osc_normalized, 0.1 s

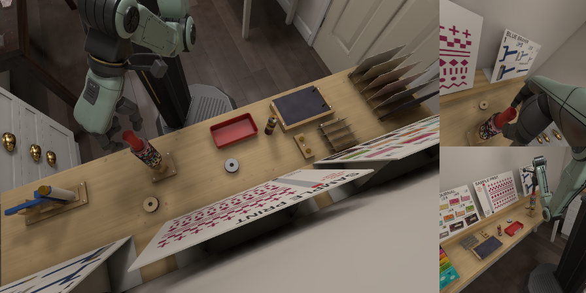R 77 -499 275, 2 -2 -100, -44 -90 0, 24, tips 19 26 148, 20 86 150, 8 52 89, -13 48 79. Base. Camera 359 -653 740, -12 34 -93, 97 22 -4

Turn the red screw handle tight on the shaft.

[-0.056, 0.018, 0.012, -0.051, -0.056, -0.053, 0.34, -0.003, -0.020, 0.000, -0.006, 0.025, 0.000, 0.000, 0.000, 0.000, 0.000, 0.000, 0.000, 0.000, 0.000, 0.000]
